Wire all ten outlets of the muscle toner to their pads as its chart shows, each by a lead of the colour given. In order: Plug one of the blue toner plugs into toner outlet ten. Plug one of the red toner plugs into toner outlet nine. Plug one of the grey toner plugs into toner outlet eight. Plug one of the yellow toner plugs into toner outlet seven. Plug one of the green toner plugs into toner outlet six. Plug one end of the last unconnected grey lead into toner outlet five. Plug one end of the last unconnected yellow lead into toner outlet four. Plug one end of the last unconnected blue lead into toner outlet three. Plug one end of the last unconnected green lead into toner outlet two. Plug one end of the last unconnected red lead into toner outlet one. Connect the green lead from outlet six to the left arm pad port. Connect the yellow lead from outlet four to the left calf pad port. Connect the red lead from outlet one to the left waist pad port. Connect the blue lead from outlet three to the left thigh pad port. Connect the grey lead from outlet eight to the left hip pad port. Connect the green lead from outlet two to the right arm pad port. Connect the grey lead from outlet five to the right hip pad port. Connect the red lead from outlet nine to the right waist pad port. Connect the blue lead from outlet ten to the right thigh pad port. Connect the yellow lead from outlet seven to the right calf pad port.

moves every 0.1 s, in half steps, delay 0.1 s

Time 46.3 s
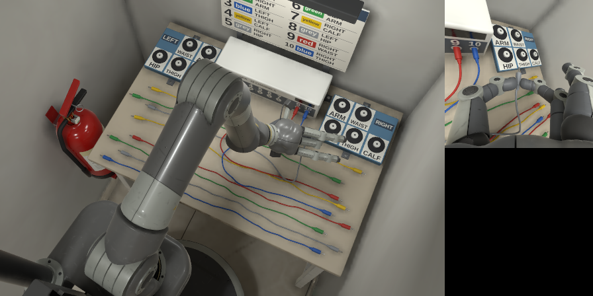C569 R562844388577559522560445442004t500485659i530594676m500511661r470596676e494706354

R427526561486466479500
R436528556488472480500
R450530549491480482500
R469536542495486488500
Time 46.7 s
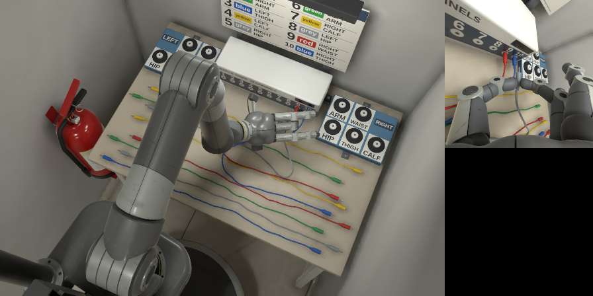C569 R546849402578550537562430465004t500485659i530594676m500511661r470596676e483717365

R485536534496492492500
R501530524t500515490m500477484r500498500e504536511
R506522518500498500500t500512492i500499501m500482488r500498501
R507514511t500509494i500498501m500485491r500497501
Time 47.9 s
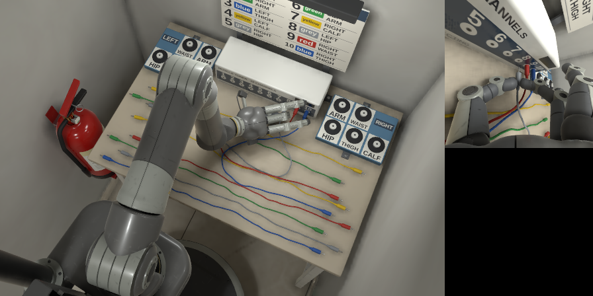C569 R543859413579547540559425472004t500485659i530593676m500512661r470593676e480729371

R505500512493506502500
R504500514
R502500510
R504500508
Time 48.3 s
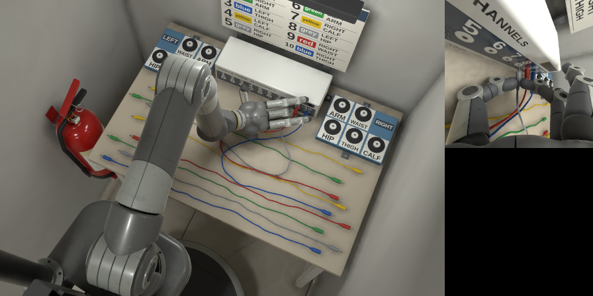C569 R544859415579549535559424473004t500485659i530593676m500512661r470594676e480729371

R503500505
hold
hold
hold
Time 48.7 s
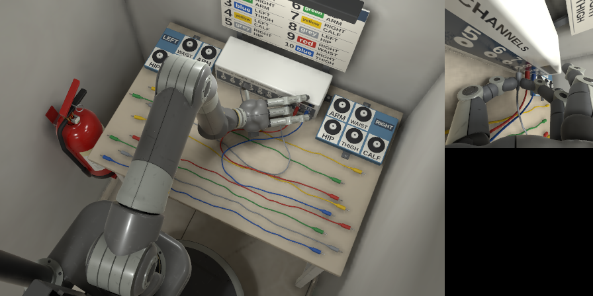C569 R545859416579549535559424473004t500485659i530593676m500512661r470594676e480729371

R502498504
R503500505
R504500508t500509494i500501500m500485491r500501500
R505498509t500510493m500483489
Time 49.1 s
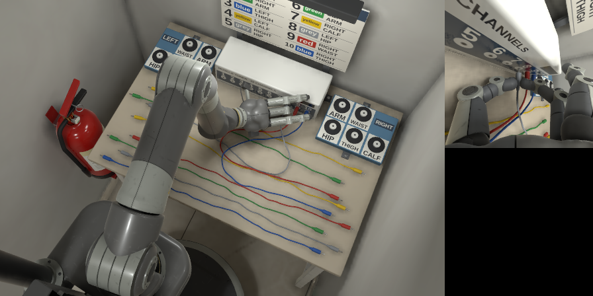C569 R545859416579550535559424473004t500485659i530594676m500512661r470594676e480729371

R504498511500500500500t500512493i500501500m500481488
R504498511t500513492m500478486
Rt500515491m500476484
Rt500516489m500474482
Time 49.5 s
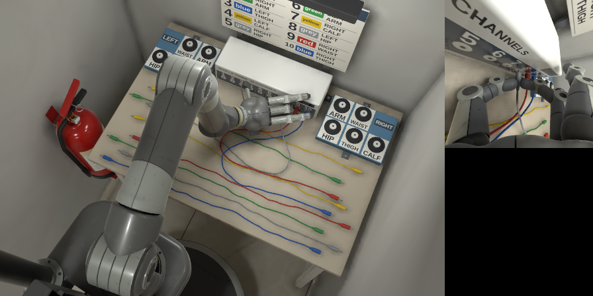C569 R545859417579550535559424473004t500485659i530595676m500512661r470595676e480729371

hold
hold
R502498504t500509495m500486492
R500498500t500500501m500499500
Rt500498500m500501500
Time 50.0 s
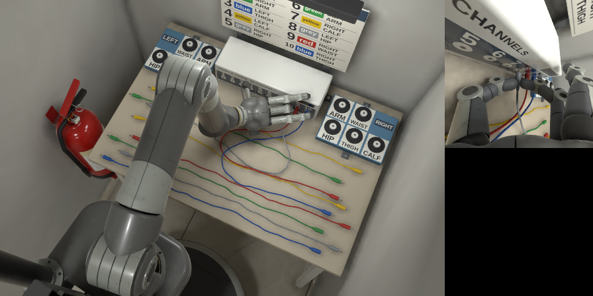C569 R545859417579550535559424473004t500484659i530595676m500511661r470595676e480729371

R500500500t500497500m500503500
Rt500495500m500505500
R501502498t500495499i500510495m500507499r500510495
R504502495503498500500i500519489r500519489
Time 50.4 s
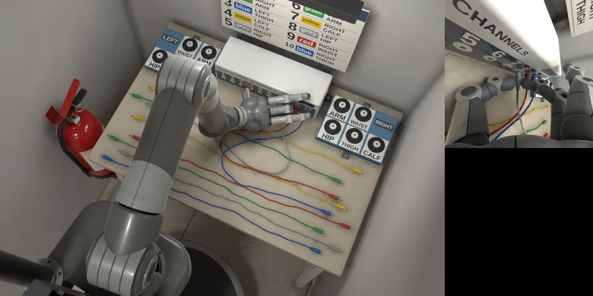C569 R545859417579550535559424473011t500481659i530595676m500515661r470595676e480729371

R506504492504496498500t500499499i500520488m500503499r500520488
R506508489505494497500i500518488r500518488
R505508491507494498500t500506500i500514490m500495500r500514490
R504504495t500506500
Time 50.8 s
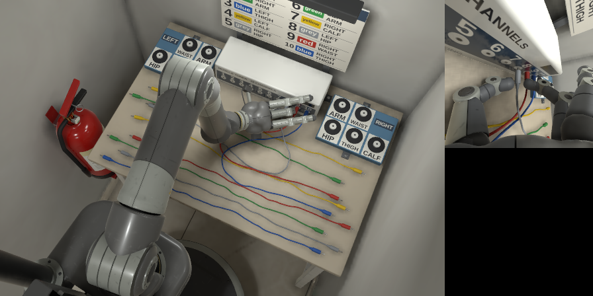C569 R547860416579547539559424472016t500479658i530619662m500519660r470619662e481730371

R503502500m500495500
Rt500499500m500495500
Rt500502498i500500499m500495497r500501499
Rt500508494i500498502m500485491r500498502
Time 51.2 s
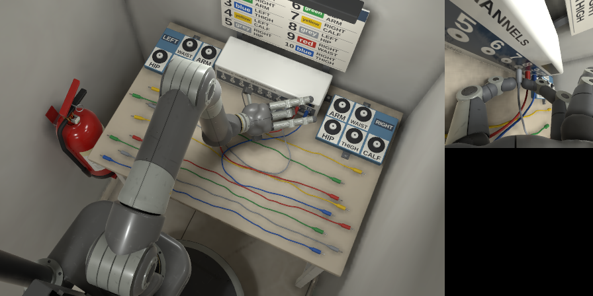C569 R547861416579547541559425472008t500483658i530623658m500514661r470623659e482731371

Rt500515491i500495505m500478485r500494505
Rt500516490i500493506m500477484r500491507
R499498502t500516491i500492506m500476485r500491507
R502498507i500492506r500494504
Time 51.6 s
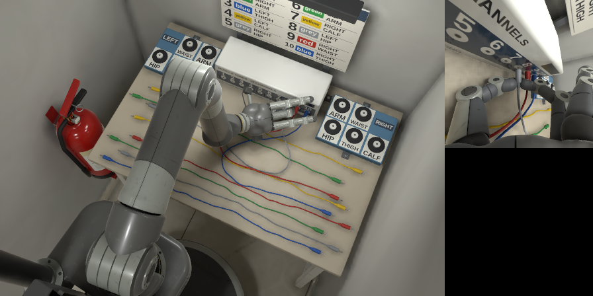C569 R547861416579547541559425472005t500484657i530615665m500512659r470612668e482731371

R504498514i500493505r500498502
R506496518i500494504m500476484
R508496522
R510496526r500499501
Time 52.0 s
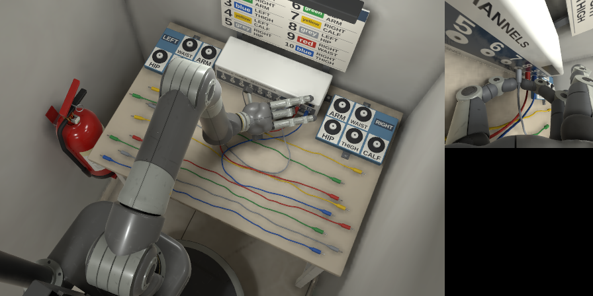C569 R547861417579547540559425472005t500485657i530607671m500512659r470608670e482732371

R511496524i500497501r500496502
R509496520
Ri500496502m500475484r500498501
Ri500494503r500496502
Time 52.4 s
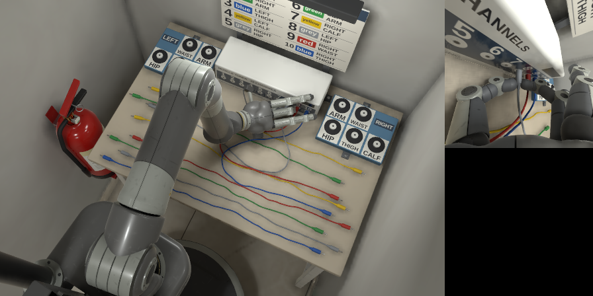C569 R548861417579547540560425472005t500485656i530604672m500512659r470604672e482732371

hold
hold
R504496511t500511494i500498501m500482490
R502496504t500503499i500501500m500494498r500501500
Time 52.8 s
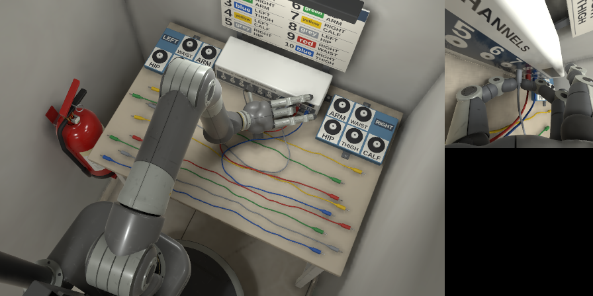C569 R548861417578547540560425472005t500485657i530599675m500512659r470601674e482732371

R500496503t500499500i500502499m500501500r500502499
Rt500498500m500502500
Rt500497500m500503500
Rt500497500m500503500
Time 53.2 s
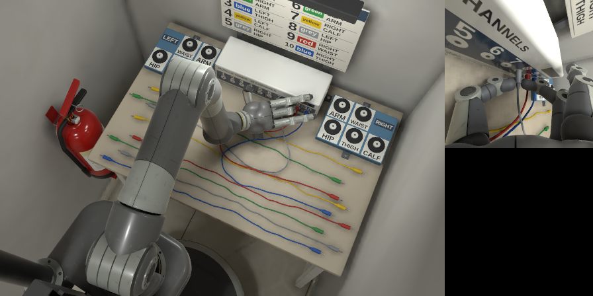C569 R547860417579547541559425472009t500482657i530600674m500514659r470603673e482732371

hold
Rt500498499
Rt500500499m500499500
R497498497t500501499
R491494498
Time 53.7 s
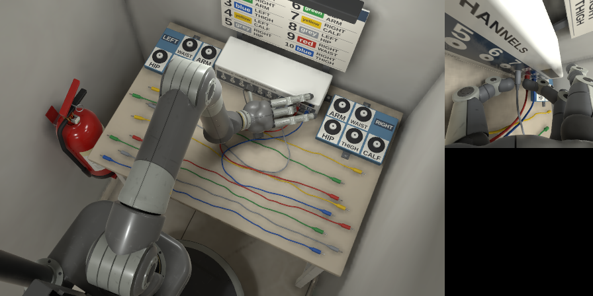C569 R548860418579547541559425472014t500479656i530600674m500516659r470603673e482732371

R483488499498500499500t500501500
R473482498494500498500t500501501i500510494m500501500r500509494
R462476500485498493500i500516490r500514490
R452468505475498490500t500500501i500516489r500515490
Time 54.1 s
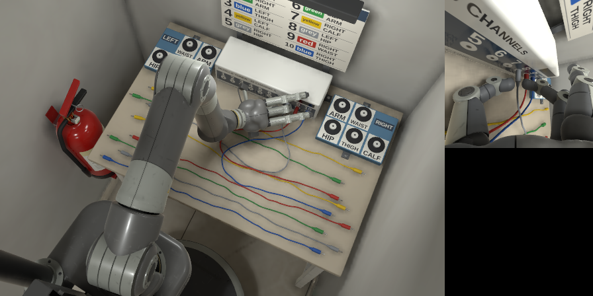C569 R543857417579547539558423475012t500481657i530605671m500516659r470607670e479729371

R443464510463496485500t500500501i500514490m500501501r500512491
R433460512454494483500i500510492r500508494e441468503
R426460515447494485500r500504496
R425462516446492487500r500504496
